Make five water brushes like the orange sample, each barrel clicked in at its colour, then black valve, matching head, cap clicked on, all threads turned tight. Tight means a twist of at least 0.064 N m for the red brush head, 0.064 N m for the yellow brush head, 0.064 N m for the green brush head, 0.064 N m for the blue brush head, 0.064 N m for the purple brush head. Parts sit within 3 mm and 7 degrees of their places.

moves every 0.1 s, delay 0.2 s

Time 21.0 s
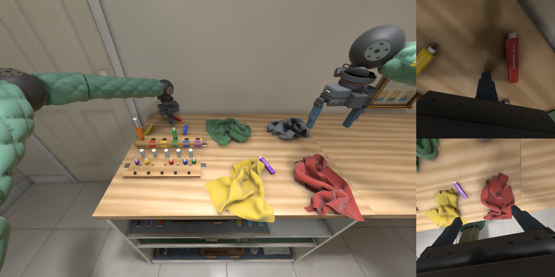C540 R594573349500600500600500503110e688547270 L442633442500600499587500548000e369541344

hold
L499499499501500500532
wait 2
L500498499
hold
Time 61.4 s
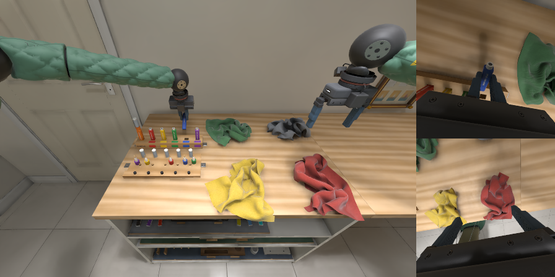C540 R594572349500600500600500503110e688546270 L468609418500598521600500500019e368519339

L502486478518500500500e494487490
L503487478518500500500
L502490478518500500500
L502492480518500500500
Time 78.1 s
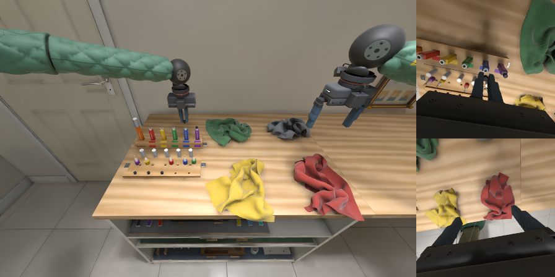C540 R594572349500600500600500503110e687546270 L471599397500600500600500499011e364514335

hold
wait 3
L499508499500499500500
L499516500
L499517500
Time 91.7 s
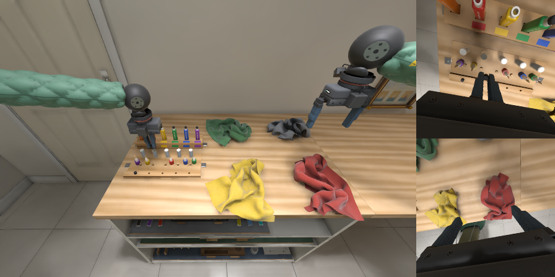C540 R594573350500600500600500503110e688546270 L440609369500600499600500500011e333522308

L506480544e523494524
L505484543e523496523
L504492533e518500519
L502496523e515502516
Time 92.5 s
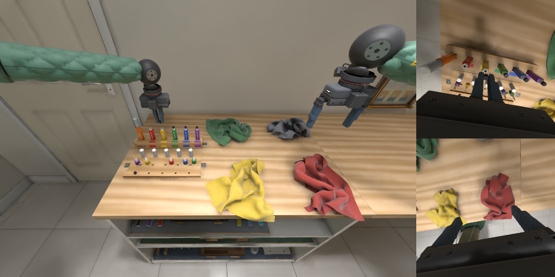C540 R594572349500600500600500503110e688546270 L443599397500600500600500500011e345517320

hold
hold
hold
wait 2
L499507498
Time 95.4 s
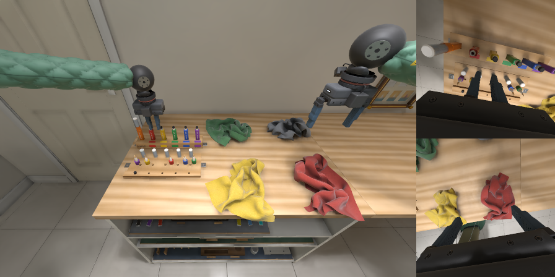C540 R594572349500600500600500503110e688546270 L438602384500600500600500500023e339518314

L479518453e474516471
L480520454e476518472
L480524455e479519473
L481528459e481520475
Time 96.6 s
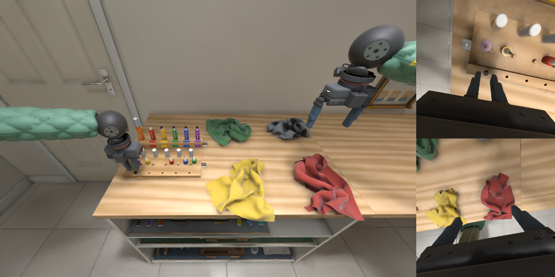C540 R594572350500600500600500503110e688546271 L422624348500600500600500500023e317533288

hold
L500507498
L500514497e502512507
L500515497e500517506
L499512498e499515504
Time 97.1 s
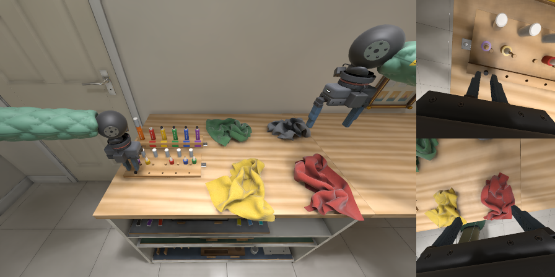C540 R594572350500600500600500503110e688546271 L422625348500600500600500500023e317534288

L499506499e501509504
L500502499
hold
L500499499500500500478
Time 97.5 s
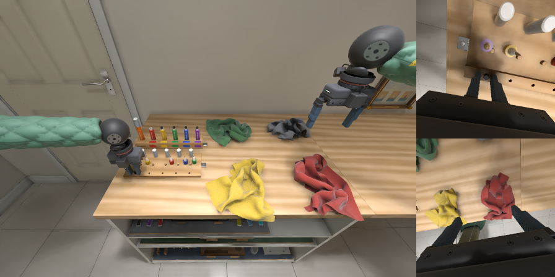C540 R594572350500600500600500503110e688546271 L423631348500600500600500500023e317539289

hold
hold
hold
hold
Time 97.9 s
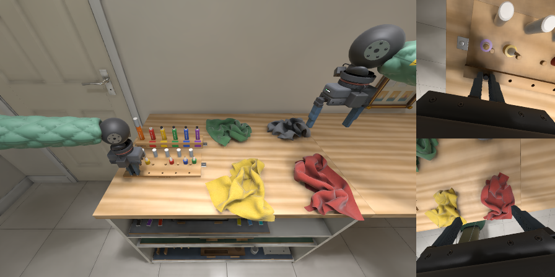C540 R594572350500600500600500503110e688546271 L423631348500600500600500500011e317539289

hold
L500488500
L500477503
L502468514
L503467525e509483514
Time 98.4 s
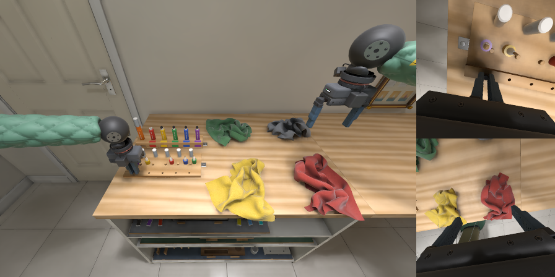C540 R594572350500600500600500503110e688546271 L423628348500600500600500500011e317539289

L505467535e514481521
L505469541e516482524
L506472543e519485527
L506473543e520485527
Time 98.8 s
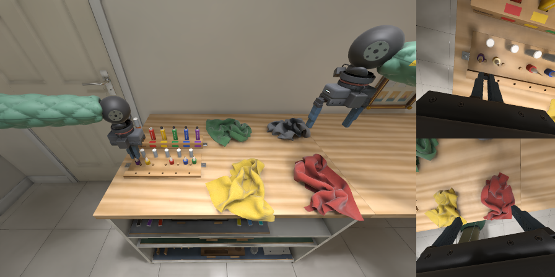C540 R594572350500600500600500503110e688546271 L424615360500600500600500500011e320533292

L506475545e521487528
L506477545e521490528
L506480545e523492529
L505484543e523493528
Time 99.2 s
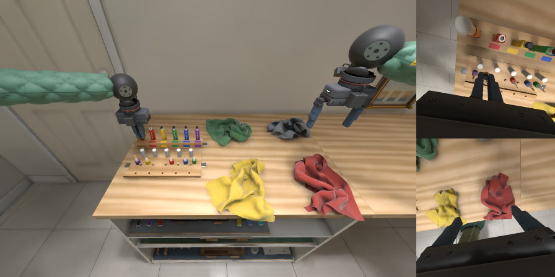C540 R594572350500600500600500503110e688546271 L427604379500600500600500500011e327526302

L504491534e519497523
L502497522e514500517
L500499510
hold
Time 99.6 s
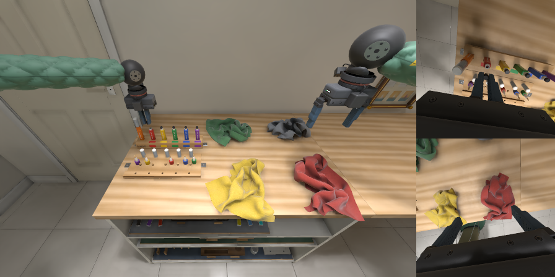C540 R594572350500600500600500503110e688546270 L429599395500600499600500500011e335523311

L499499499
hold
hold
hold
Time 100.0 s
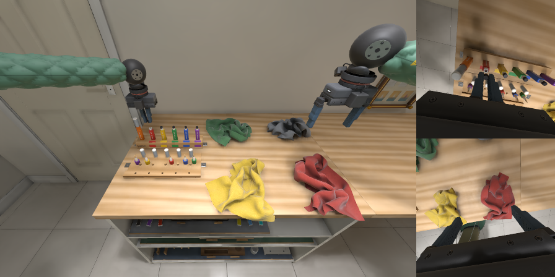C540 R594572349500600500600500503110e688546270 L429599397500600500600500500011e336523313

hold
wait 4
L499507498
L500515496
L500516497
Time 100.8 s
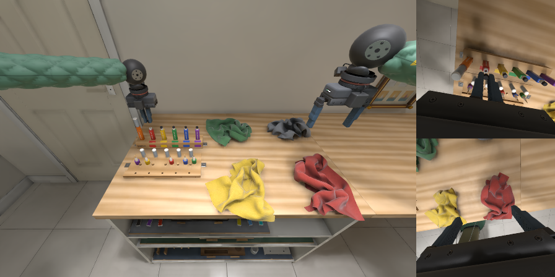C540 R594572349500600500600500503110e688546270 L429599397500600500600500500011e336523313

L499512498
L499509499
L499508498
L499504499e504500505
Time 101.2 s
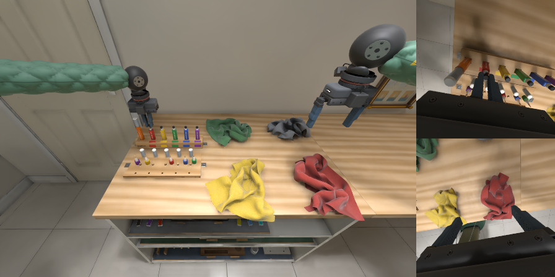C540 R594572350500600500600500503110e688546270 L430605396500600500600500500011e336526314

hold
hold
hold
L499500499500500500512
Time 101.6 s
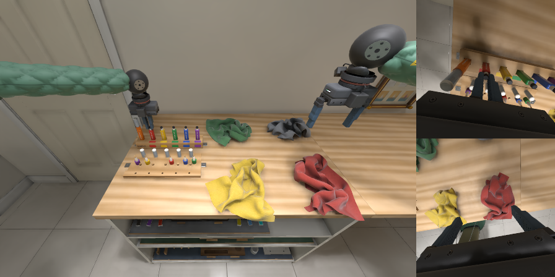C540 R594572350500600500600500503110e688546270 L430608396500600500600500500011e336526314

hold
hold
hold
L499498499500488499500
L499498499501468499500
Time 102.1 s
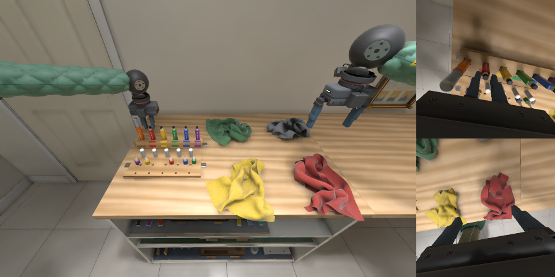C540 R594572350500600500600500503110e688546270 L430608396500600500600500500023e336526314

L499498499500454500500e504497504
L500499499500449500500
L500498499500447500500e506494505
L499499499500446500500e506492504
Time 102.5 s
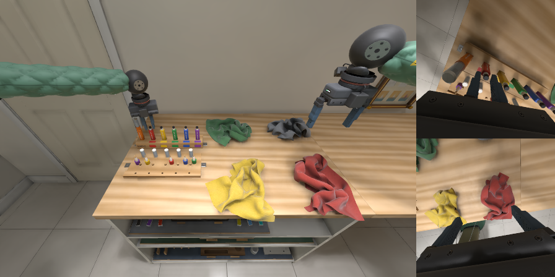C540 R594572349500600500600500503110e688546270 L430608396500600500593500538023e336526314

L499498499500446500500
L499499499500447500500e506495505
L499499498500448500500
L499499499500448500500e506494505
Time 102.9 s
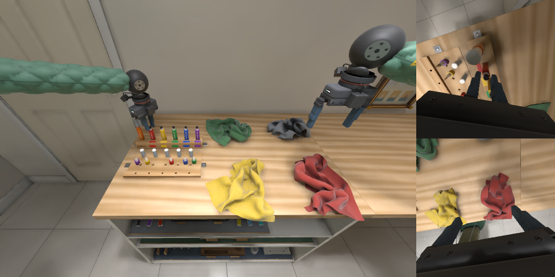C540 R594572349500600500600500503110e688546270 L430608396500600500540500592023e337522314

L499499499500447499500
L499498499500447499500e507494505
L499495498500457500509
L500486499500476500500
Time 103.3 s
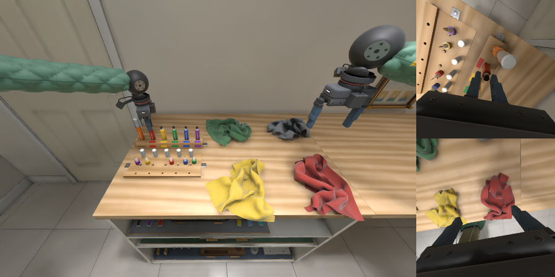C540 R594573350500600500600500503110e688546270 L430608396500600500466500594023e338520314

L499481496500487500500
L499482491500487500500e501491497
L499486483500483500500e499492495
L499492477500482500500e495496492
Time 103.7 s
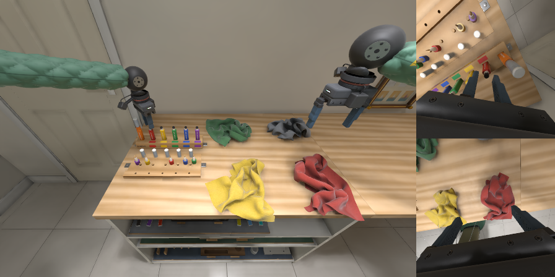C540 R594572349500600500600500503110e688546270 L430604395500600500429500571032e338516313

L499498472500481500500e494498491
L499504468500481500500e493499490
L500507466500482499500e492501490
L500512465499482499500e490508491
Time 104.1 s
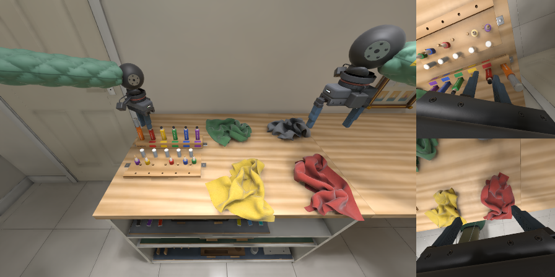C540 R594572349500600500600500503110e688546270 L430600387500600501413500550032e336513308

L499515466499481500500e486522493
L499518468500481500500
L499520473500481500500
L500521479500481500500
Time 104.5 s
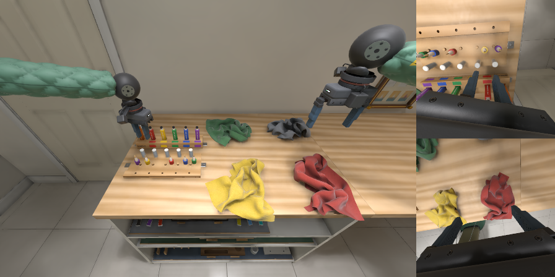C540 R594572350500600500600500503110e688546271 L430605373500600500403500525032e330517302

L500520486500485500500
L500517492500489500500
L500511497500494499500
L499504499
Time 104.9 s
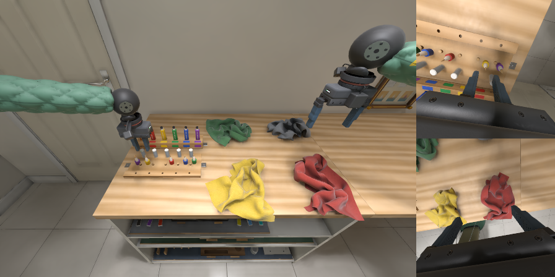C540 R594572350500600500600500503110e688546271 L430614365500600501400500499032e327522300

L499500499500499500500
hold
hold
hold
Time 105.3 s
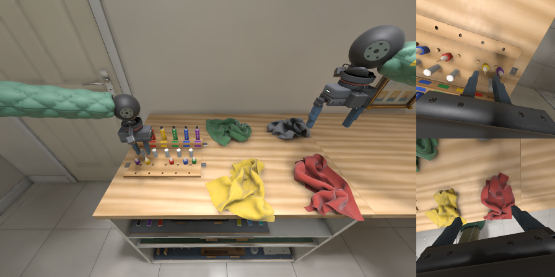C540 R594572350500600500600500503110e688546270 L430618364500600500400500493032e327523301

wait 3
L499499499
L499504499
L499513499e500516507
L500520499e500523509
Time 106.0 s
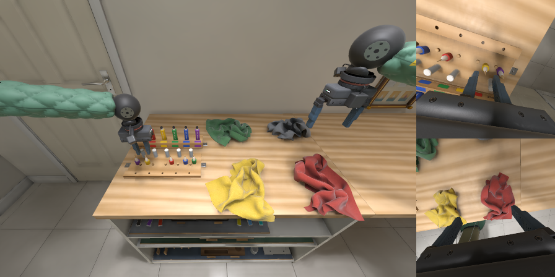C540 R594572350500600500600500503110e688546271 L430618364500600500400500493032e327523301

L499521499
L499517499
L500514499
L500512499
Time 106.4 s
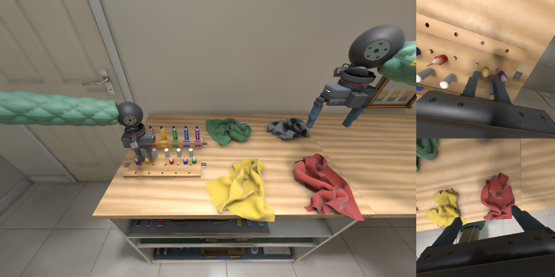C540 R594572350500600500600500503110e688546270 L430625364500600500400500493032e327530303

L500510499
L499508499
hold
hold
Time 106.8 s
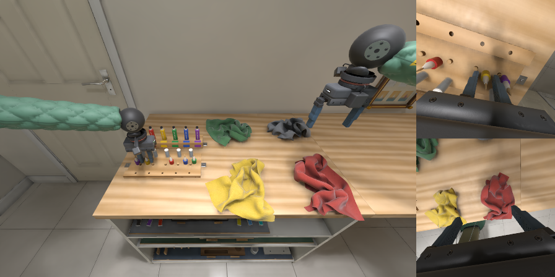C540 R594572350500600500600500503110e688546270 L430631364500600500400500493032e327532304

L499500499499500500469
hold
hold
hold
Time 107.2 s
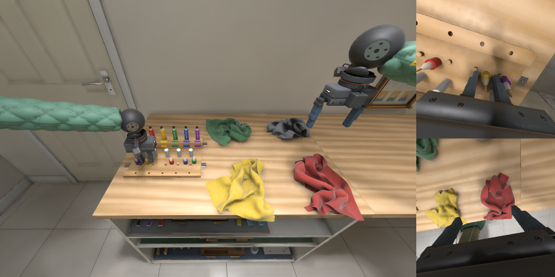C540 R594572350500600500600500503110e688546271 L430631364500600499400500493032e327533304

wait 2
L499492499501499500500
L499483500501496500500
L501476504500490500500e505489503
L503472508499485500500
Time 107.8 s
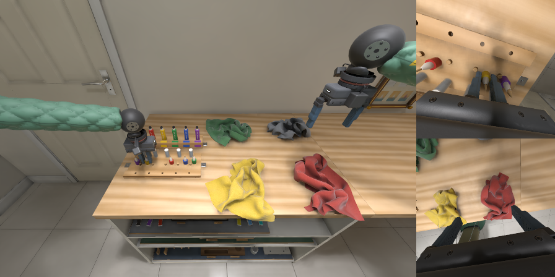C540 R594572350500600500600500503110e688546271 L430630364500600500400500493020e327533304

L506468514500482500500
L507466519500482500500
L509464523500482500500e515482514
L510464526500482500500e517482516
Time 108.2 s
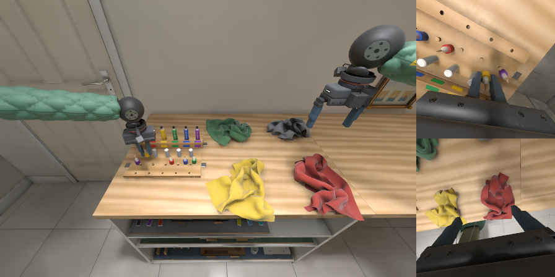C540 R594572350500600500600500503110e688546271 L432620368500600500403500474020e328528304

L511464528501482500500e520482518
L511466529500482500500e520483518
L511470528500482500500e521485519
L511473527500482500500e521488519
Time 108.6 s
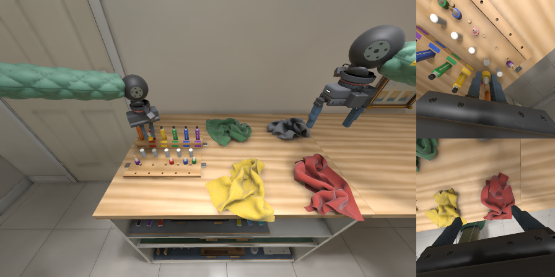C540 R594572350500600500600500503110e688546270 L436605379500600500414500449020e334520309

L510478525501482500500e520489517
L508484522501482500500e519491516
L506492517501483500500e516496515
L504498513500484500500e513498513
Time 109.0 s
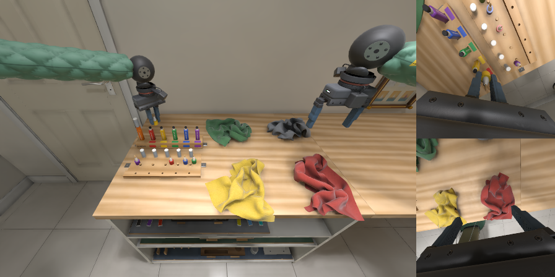C540 R594572350500600500600500503110e688546270 L441594390500600500430500428020e342513315

L502503507500487500500
L500504502500491500500
L500503499501495499500
hold
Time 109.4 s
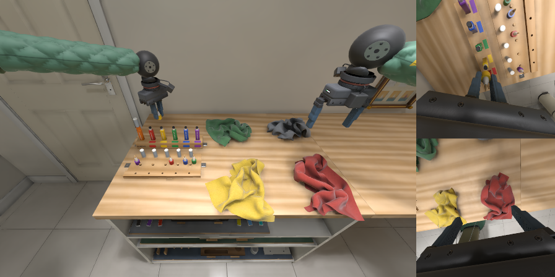C540 R594572349500600500600500503110e688546270 L443593396500600500449499414020e346511319

L499499499500500500500
hold
hold
hold
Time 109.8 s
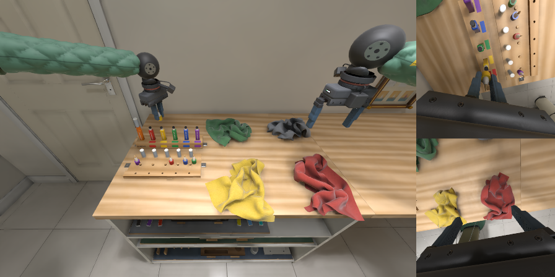C540 R594572349500600500600500503110e688546270 L443594397500600500452500412020e346512319

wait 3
L498509498
L498519498
L498522498
L498518499e505507508
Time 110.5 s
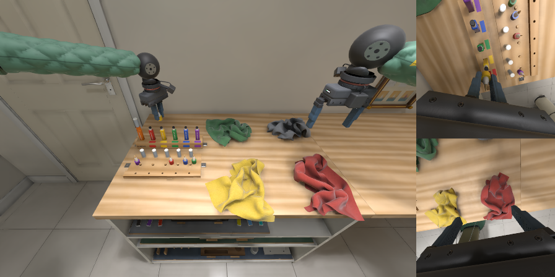C540 R594572349500600500600500503110e688546270 L443595397500600500452500412020e346512319

L498513499
L499510498
L499509498
L499507499
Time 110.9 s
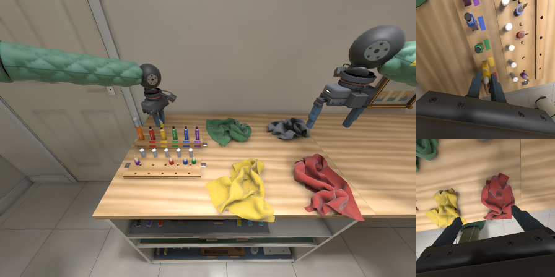C540 R594572349500600500600500503110e688546270 L443604396500600500452500412020e346515320

L499504500
hold
hold
L498494499
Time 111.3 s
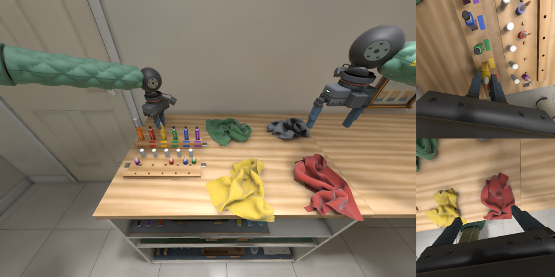C540 R594572350500600500600500503110e688546270 L443606396500600500452500412020e346517321

L498486499
L499478499
L500475498
L499476498e504491500
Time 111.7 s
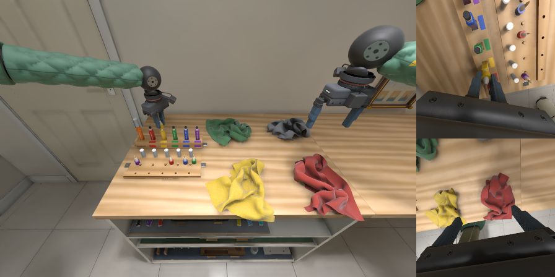C540 R594573350500600500600500503110e688546270 L443604396500600500452500412020e346516320

L499479499
L499487499
hold
hold
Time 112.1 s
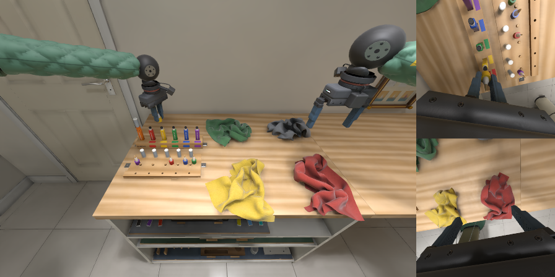C540 R594572349500600500600500503110e688546270 L443595396500600500452500412020e346512319

hold
hold
hold
hold
hold
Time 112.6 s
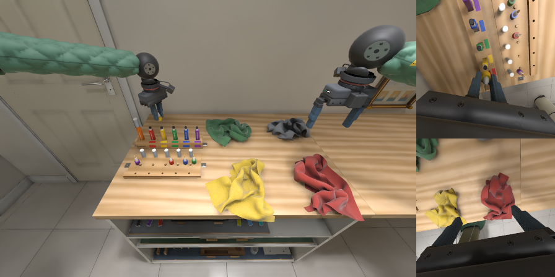C540 R594572349500600500600500503110e688546270 L443594396500600500452500412020e346512318

hold
L499509499
L500519500
L500522500
L499518500e506508509
L499514499
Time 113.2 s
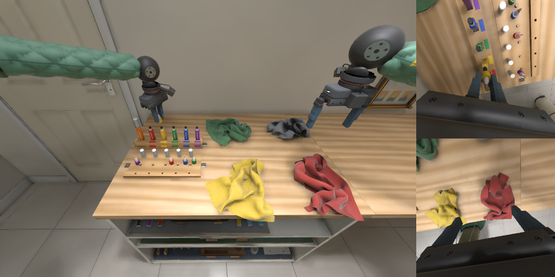C540 R594572350500600500600500503110e688546270 L443598396500600500452500412020e346514320

L499510498
L499508499
L499507499
L499504499
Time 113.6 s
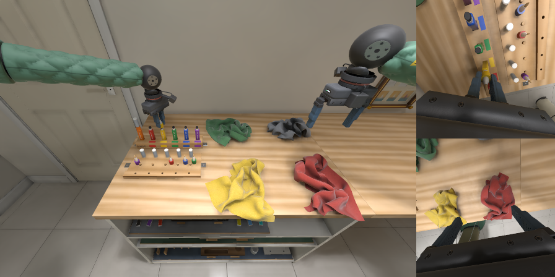C540 R594572349500600500600500503110e688546270 L443605396500600500452500412020e346516321

hold
L499500499
hold
L499500499500503500507
L499500499500521500500
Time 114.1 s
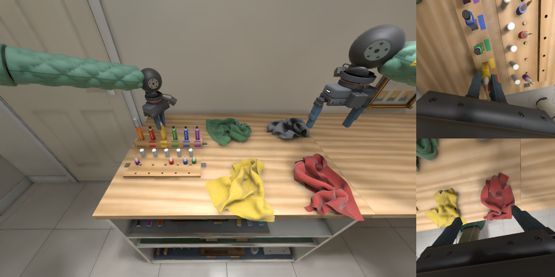C540 R594572349500600500600500503110e688546270 L443607397500600500452500412020e346517321

L499500499500541500500e502508505
L499500499500552500500
L499500499500554500500e501510505
L499500499500553500500
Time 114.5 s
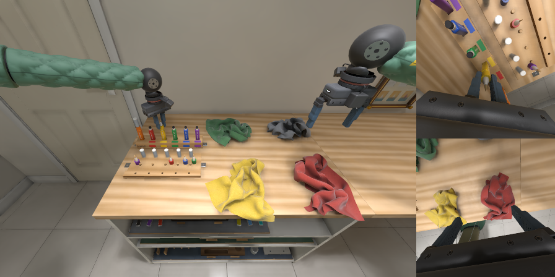C540 R594572350500600500600500503110e688546270 L443607397500600500422500437020e346518322

L499500499500553500500e501510505
L499500499500554500500
L499500499500553500500e502509505
L499500499500553500500
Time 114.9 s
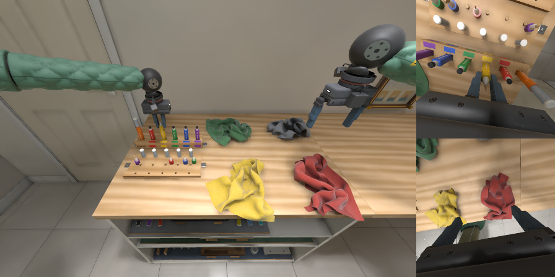C540 R594572349500600500600500503110e688546270 L443607397500600500400500509020e345522322

L499500499500554500500e502509505
L499500499500554500500
L499500499500554500500e502508505
L499500499501553500500
